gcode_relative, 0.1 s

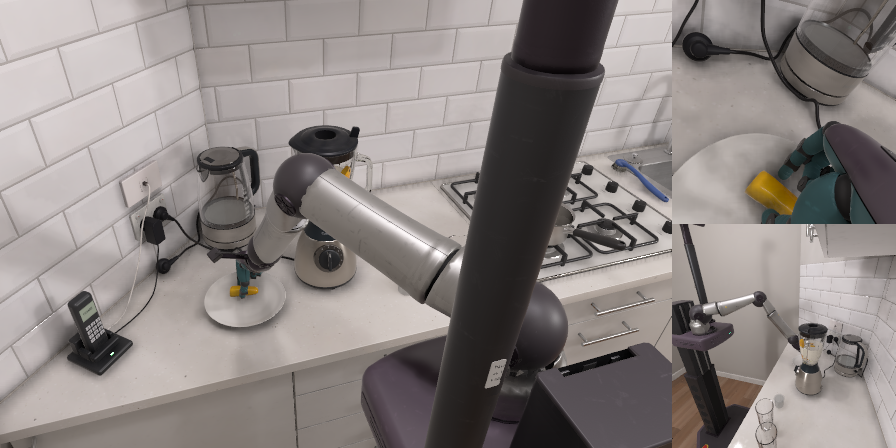R 677 288 935, 1 20 -98, 100 -3 0, 19, tips 15 23 124, 15 69 125, 6 43 74, -10 40 66, -22 39 59. Camera -279 350 1805, 77 -25 -59, -30 -95 1

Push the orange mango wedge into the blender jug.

G91 G1 X0.0 Y-0.3 Z-0.5 A0.0 B0.0 C0.0 S13.9
M100 (index) 0.1 -1.4 0.0
